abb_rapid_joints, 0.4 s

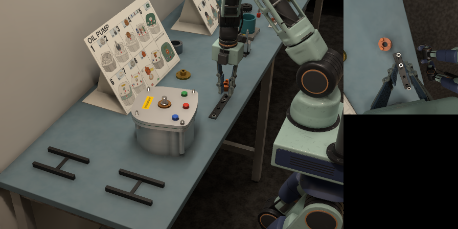R joints 5 39 -35 119 38 34 25, 373 -243 54, -1 -1 -100, -100 4 1, 24. Torso joints 387. Base. Camera -125 1283 1101, 34 -73 -59, -91 -42 -1
MoveAbsJ [5.2,38.7,-35.5,118.7,38.2,34.4,25.1], vmax, fine, tool0;
g_MoveTo 23.6;
Set_torso [387.3];
Set_base [0.0,0.0,0.0];

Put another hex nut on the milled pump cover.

MoveAbsJ [5.1,38.7,-35.4,119.0,38.9,33.8,24.8], vmax, fine, tool0;
Set_base [0.0,-0.2,0.0];
